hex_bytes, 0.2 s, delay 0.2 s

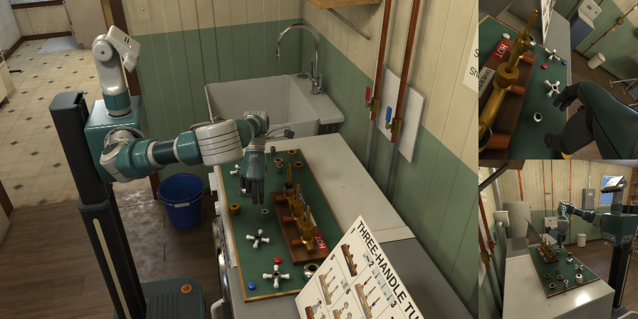R 12 796 1002, 0 100 0, -15 0 -99, 47, tips 15 15 124, 24 78 125, 7 77 125, -10 40 66, -21 40 59. Base. Camera 903, -4 55 83, 100 6 0

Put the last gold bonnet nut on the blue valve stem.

6DB7778837FF80463281E800800800800800800800800800800800800800800800800800800
